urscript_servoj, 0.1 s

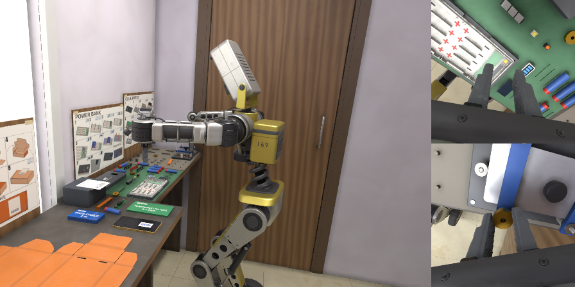R joints 85 60 -91 85 -92 84 167, 485 -366 64, 0 0 -100, 62 -78 0, 24. L joints 90 35 -87 94 -90 93 -81, 469 140 121, 0 0 -100, 65 -76 0, 27. Torso joints 366. Base. Camera -295 1199 515, 36 -91 -23, -92 -38 7
servoj([1.4783, 1.0417, -1.5858, 1.4762, -1.6102, 1.4699, 2.9063]) # right
rq_move(199) # right
servoj([1.5624, 0.6108, -1.5199, 1.6448, -1.5742, 1.6187, -1.4067]) # left
rq_move(193) # left
set_torso([0.366])
set_base([0.000, 0.000, 0.0000])

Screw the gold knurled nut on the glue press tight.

servoj([1.4754, 1.0419, -1.5817, 1.4762, -1.6114, 1.4710, 2.6967]) # right
rq_move(164) # right
set_base([0.000, 0.000, 0.0001])
